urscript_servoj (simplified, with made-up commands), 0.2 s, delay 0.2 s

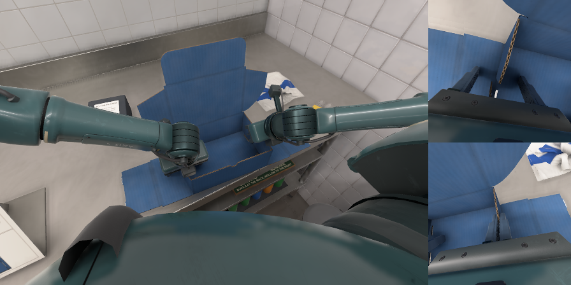R joints 55 79 -86 132 -158 56 -103, 420 -304 65, 66 -2 -75, -2 -100 1, 3. L joints 94 -6 -122 93 -110 62 -72, 412 -77 17, 34 -1 -94, -2 -100 0, 85. Torso joints 486. Base. Head -24 51. Camera 96 -30 509, 57 -26 -78, -41 -91 0
right: servoj([0.9662, 1.3793, -1.5021, 2.3078, -2.7568, 0.9856, -1.8037])
right: rq_move(248)
left: servoj([1.6381, -0.1096, -2.1263, 1.6263, -1.9204, 1.0816, -1.2551])
left: rq_move(58)
set_torso([0.486])
set_base([0.000, 0.000, 0.0000])
set_head([-0.4217, 0.8933])

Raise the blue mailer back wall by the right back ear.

right: servoj([0.9437, 1.3725, -1.5165, 2.2931, -2.7769, 0.9712, -1.7953])
right: rq_move(243)
left: servoj([1.6185, -0.1211, -2.1440, 1.6017, -1.9305, 1.0822, -1.2376])
set_torso([0.485])
set_base([0.000, 0.000, 0.0004])
